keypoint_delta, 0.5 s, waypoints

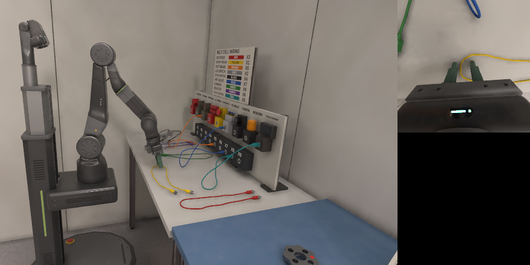R -166 489 1201, 24 96 10, 39 0 -92, 30. Base. Camera 1328, 2 25 97, 100 -7 0

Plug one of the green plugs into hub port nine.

R494361548518494507517495507 B500500500
